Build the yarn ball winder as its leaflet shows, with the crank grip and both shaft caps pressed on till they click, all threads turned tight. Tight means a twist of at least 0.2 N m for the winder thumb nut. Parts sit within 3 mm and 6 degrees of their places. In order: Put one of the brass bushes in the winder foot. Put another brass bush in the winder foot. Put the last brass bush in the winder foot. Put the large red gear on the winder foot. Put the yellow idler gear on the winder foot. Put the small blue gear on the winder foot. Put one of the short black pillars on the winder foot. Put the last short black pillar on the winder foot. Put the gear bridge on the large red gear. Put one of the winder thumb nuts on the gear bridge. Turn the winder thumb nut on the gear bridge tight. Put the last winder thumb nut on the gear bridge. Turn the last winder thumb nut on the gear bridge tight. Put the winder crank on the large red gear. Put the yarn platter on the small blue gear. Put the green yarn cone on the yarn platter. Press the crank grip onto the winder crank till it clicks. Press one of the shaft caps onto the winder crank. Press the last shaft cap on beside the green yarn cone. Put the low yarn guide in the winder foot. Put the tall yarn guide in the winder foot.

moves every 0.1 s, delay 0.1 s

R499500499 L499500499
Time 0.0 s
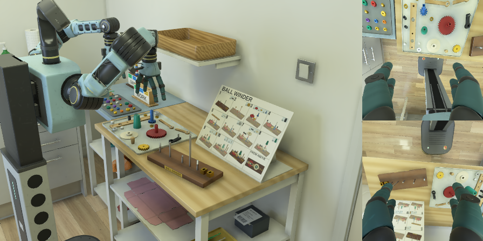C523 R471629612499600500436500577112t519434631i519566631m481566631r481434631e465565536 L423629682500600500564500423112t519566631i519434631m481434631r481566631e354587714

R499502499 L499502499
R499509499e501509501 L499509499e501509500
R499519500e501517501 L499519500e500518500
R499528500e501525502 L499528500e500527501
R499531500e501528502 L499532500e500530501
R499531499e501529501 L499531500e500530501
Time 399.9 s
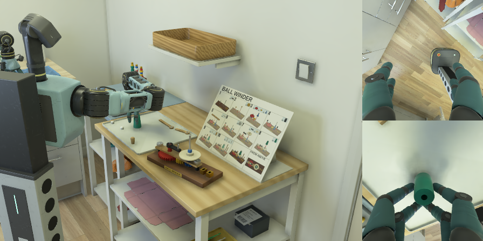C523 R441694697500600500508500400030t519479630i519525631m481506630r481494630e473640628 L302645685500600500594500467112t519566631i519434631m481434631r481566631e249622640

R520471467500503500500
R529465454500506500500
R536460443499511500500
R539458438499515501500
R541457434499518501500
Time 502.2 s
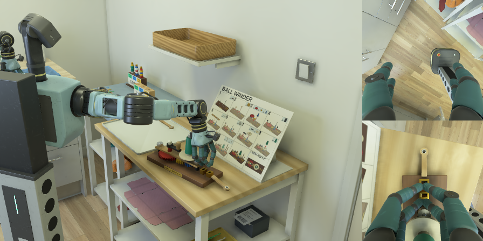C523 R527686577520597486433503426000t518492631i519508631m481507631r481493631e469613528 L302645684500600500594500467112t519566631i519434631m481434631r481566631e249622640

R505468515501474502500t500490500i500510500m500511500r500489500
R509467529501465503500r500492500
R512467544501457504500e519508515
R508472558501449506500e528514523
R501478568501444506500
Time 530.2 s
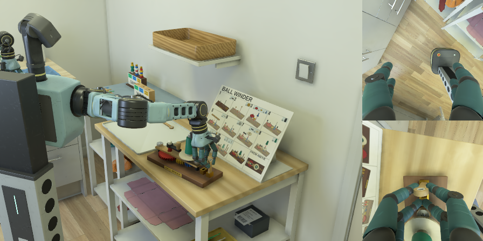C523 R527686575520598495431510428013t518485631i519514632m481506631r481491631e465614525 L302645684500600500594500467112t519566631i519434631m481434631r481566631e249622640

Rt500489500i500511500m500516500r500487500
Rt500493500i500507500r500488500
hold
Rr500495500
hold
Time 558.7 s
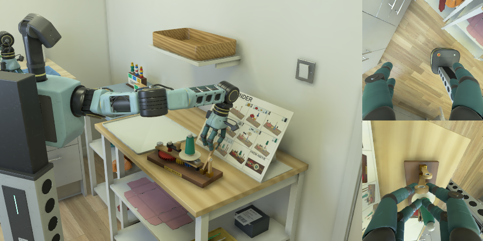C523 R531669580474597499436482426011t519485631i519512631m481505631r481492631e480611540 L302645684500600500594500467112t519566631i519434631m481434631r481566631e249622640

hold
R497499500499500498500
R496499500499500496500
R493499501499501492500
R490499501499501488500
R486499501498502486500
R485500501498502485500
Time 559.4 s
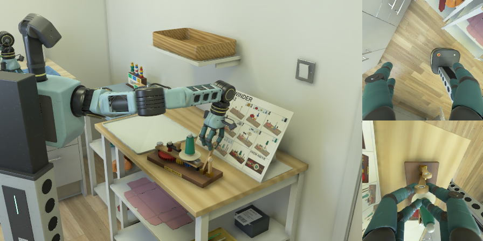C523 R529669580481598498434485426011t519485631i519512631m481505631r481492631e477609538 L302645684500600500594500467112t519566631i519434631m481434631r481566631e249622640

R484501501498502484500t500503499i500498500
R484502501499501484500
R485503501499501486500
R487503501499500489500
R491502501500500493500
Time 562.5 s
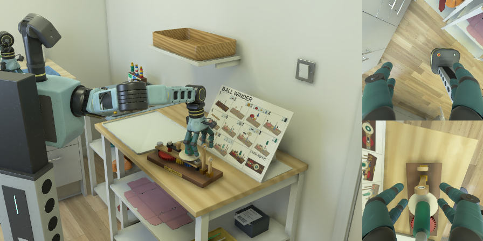C523 R521674581511599495431504427073t519453631i519543631m481543632r481458632e465602529 L302645684500600500594500467112t519566631i519434631m481434631r481566631e249622640

hold
hold
hold
hold
hold
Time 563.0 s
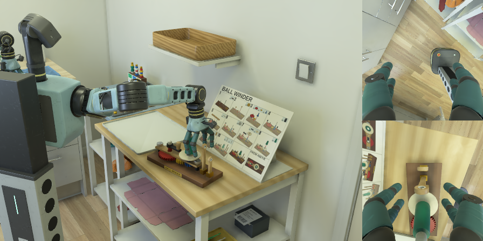C523 R521674581511599495431504427080t519452631i519548631m481548631r481453631e465602529 L302645684500600500594500467112t519566631i519434631m481434631r481566631e249622640

R499498499
R499490499
R499481499e497501497
R499472500
R499465502
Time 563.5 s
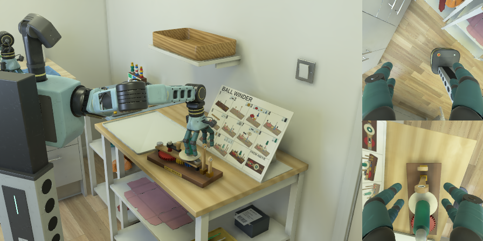C523 R521672581511599495431504427080t519452631i519548631m481548631r481453631e465602529 L302645684500600500594500467112t519566631i519434631m481434631r481566631e249622640

R496458511
R493452523500500501500
R490446537504500505500
R489442548508499510500
R490442558511499515500
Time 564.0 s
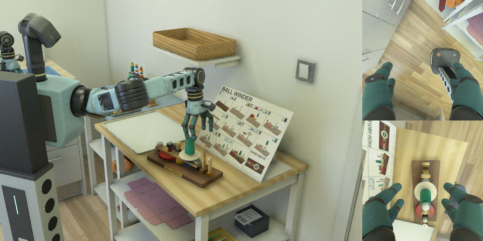C523 R520656586511599495431504427080t519452631i519548631m481548631r481453631e466601530 L302645684500600500594500467112t519566631i519434631m481434631r481566631e249622640

R492446565513499517500
R493456568513499518500e541508546
R493468568513500517500e534502547
R493484561511500515500e525500541
R494497552509500511500e519502533
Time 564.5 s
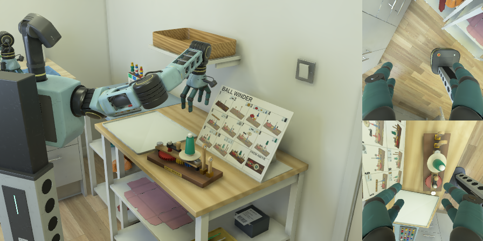C523 R516636613489599511432501427080t519452631i519548631m481548631r481452631e481602548 L302645685500600500594500467112t519566631i519434631m481434631r481566631e249622640

R495507536507500507500
R497511522
R498510511
hold
hold
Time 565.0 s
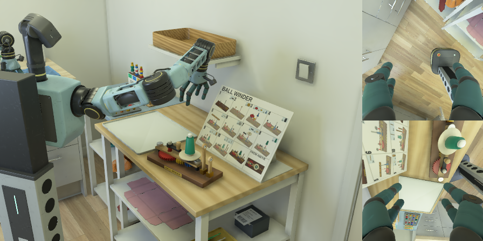C523 R514637625482597517432500427080t519452631i519548631m481548631r481452631e484603553 L302645685500600500594500467112t519566631i519434631m481434631r481566631e249622640

R499501500
R499500499500500500500
R499500499
hold
hold
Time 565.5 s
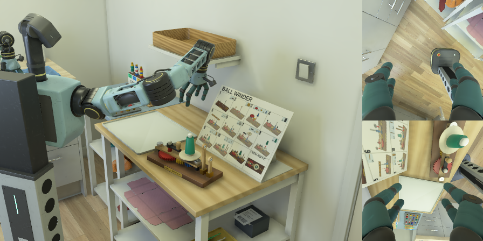C523 R514638625481597518432500427080t519452631i519548631m481548631r481452631e485604553 L302645685500600500594500467112t519566631i519434631m481434631r481566631e249622640

hold
hold
hold
hold
hold
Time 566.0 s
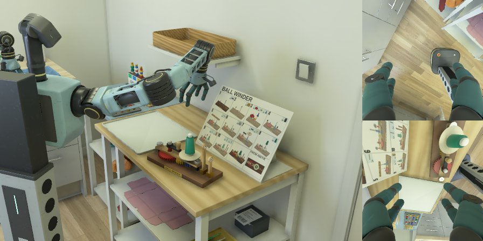C523 R514638625481597517432500427080t519452631i519548631m481548631r481452631e485604553 L302645685500600500594500467112t519566631i519434631m481434631r481566631e249622640

done
